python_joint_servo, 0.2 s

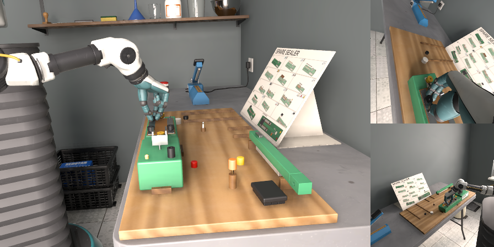R joints -3 33 106 42 -64 -14, 430 -345 91, 0 1 -100, 93 36 0, 8, tips 11 35 123, 25 59 125, 8 56 125, -10 40 59, -21 39 54. Torso joints 397. Base. Camera 121 -1200 315, 42 87 -27, 89 -45 -5
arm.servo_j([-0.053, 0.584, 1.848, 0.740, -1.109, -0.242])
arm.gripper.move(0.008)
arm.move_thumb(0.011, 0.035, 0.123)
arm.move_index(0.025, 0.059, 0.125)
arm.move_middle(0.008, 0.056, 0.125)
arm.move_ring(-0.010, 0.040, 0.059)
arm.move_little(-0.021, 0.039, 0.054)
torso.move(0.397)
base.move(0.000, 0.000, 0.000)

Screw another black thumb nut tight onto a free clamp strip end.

arm.servo_j([-0.074, 0.409, 1.895, 0.290, -1.149, 0.204])
arm.gripper.move(0.000)
arm.move_thumb(0.020, 0.064, 0.111)
arm.move_index(0.022, 0.046, 0.120)
arm.move_middle(0.005, 0.043, 0.117)
arm.move_ring(-0.010, 0.040, 0.058)
arm.move_little(-0.021, 0.040, 0.052)
